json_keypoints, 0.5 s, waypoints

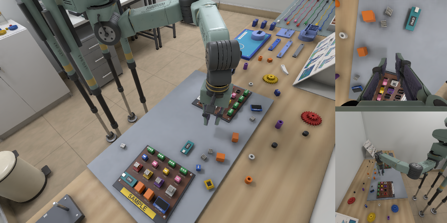R 776 -74 77, -1 0 -100, -96 -27 1, 22. Base. Camera 931 -441 570, -47 47 -75, 78 61 -10
{"arm": {"points": [776.4, -74.0, 197.2, 795.9, -68.5, 77.1, 755.3, -79.7, 77.4]}, "base": [0.0, 0.0, 0.000]}

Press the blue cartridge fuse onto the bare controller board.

{"arm": {"points": [794.6, -144.2, 197.0, 813.8, -151.8, 76.9, 774.0, -137.9, 77.0]}}
